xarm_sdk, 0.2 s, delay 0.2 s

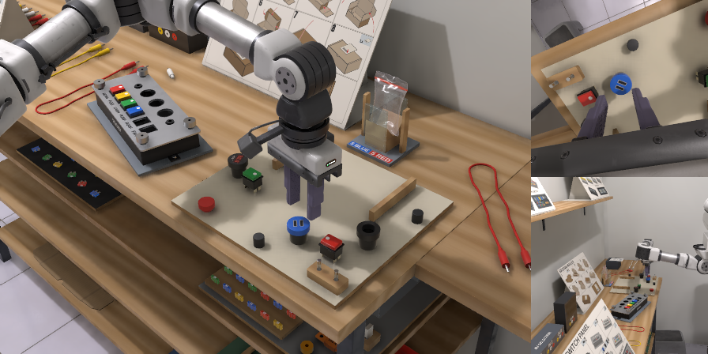R 592 -317 82, 0 1 -100, 18 98 1, 37. Base. Camera -36 -823 736, 59 54 -60, 66 -75 -4
arm.set_servo_cartesian([591.6, -317.3, 82.2, 179.3, -0.2, 169.4])
arm.set_gripper_position(284)
base.move(0.0, 0.0, 0.0)

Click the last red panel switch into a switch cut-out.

arm.set_servo_cartesian([586.2, -375.0, 68.2, 179.3, 0.4, 180.2])
base.move(0.0, 0.1, 0.0)
